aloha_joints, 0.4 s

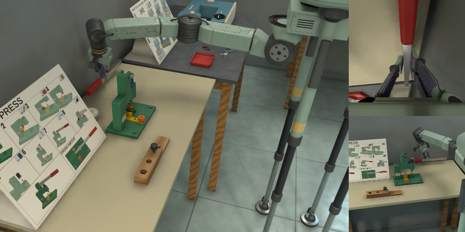R joints 4 95 -95 38 -103 98 -56, 927 94 62, 8 -34 -94, 100 -1 9, 16. Torso joints 620. Base. Camera 299 1324 788, 20 -80 -57, -96 -27 4
[0.074, 1.651, -1.651, 0.663, -1.801, 1.704, -0.981, 0.13, 0.620, 0.000, 0.000, 0.000]

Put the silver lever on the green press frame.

[0.304, 1.712, -1.608, 1.029, -1.755, 1.773, -0.858, 0.00, 0.620, 0.000, 0.000, 0.000]
